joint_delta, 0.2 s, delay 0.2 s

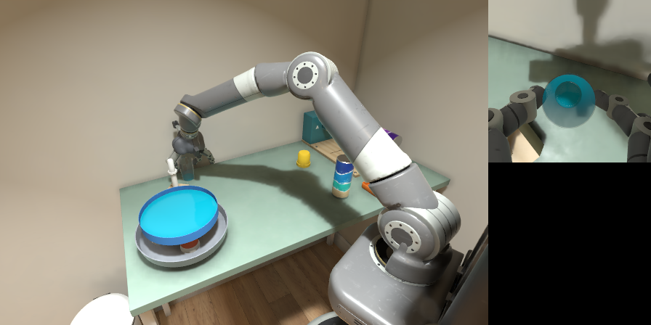R joints 8 44 28 75 -51 52 114, 826 83 70, 42 -5 -91, -13 -99 0, 54, tips 0 -41 176, 30 100 174, 0 37 178, -30 100 173. Torso joints 630. Base. Camera 3 535 614, 63 -58 -52, -70 -71 -5

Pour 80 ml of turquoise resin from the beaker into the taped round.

R515438528482512590438531t500485500i500523485m500517500r500524485 B500500500
